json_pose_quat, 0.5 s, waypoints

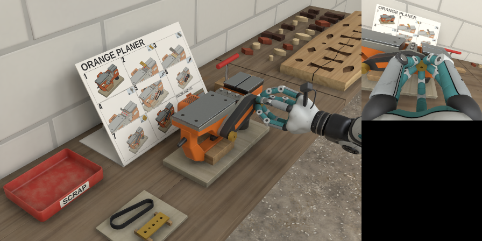R 649 -477 154, 100 -1 0, 0 -76 -65, 20, tips 0 -18 146, 17 -5 146, 11 14 147, -11 14 146, -17 -6 146. Base. Camera 238 385 698, 53 -65 -54, -78 -63 0
{"arm": {"position": [0.649, -0.477, 0.154], "rotation": [0.241, -0.663, 0.246, -0.665], "gripper": 0.020, "thumb": [0.000, -0.018, 0.146], "index": [0.017, -0.005, 0.146], "middle": [0.011, 0.014, 0.147], "ring": [-0.011, 0.014, 0.146], "little": [-0.017, -0.006, 0.146]}, "base": [0.000, 0.000, 0.000]}

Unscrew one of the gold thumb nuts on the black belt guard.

{"arm": {"position": [0.648, -0.477, 0.154], "rotation": [-0.126, -0.698, -0.122, -0.695], "gripper": 0.005, "thumb": [0.000, -0.006, 0.140], "index": [0.000, 0.000, 0.136], "middle": [-0.002, -0.001, 0.136], "ring": [0.002, 0.000, 0.135], "little": [0.001, 0.000, 0.136]}}
